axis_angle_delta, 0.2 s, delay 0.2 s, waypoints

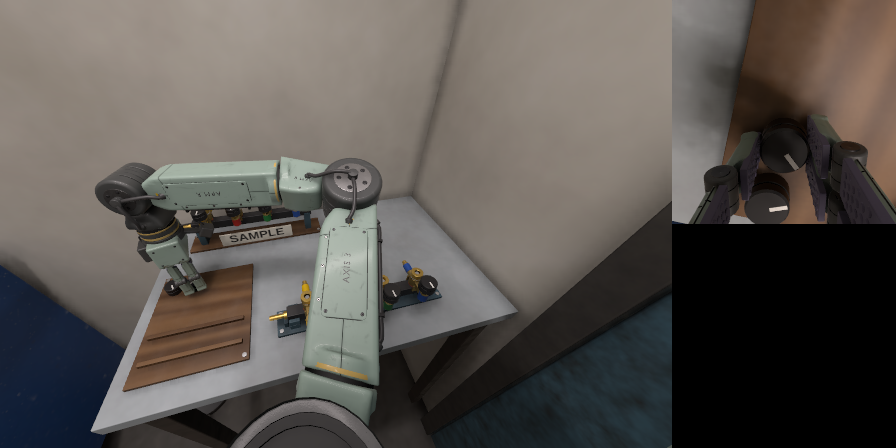R 647 200 27, 0 0 -100, -98 -20 0, 31. Base. Camera 237 -26 468, 73 -23 -64, -30 -95 0

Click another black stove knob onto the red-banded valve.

position: -1.6 -1.6 3.0; gripper: 2.2
base: 0.0 0.0 0.0
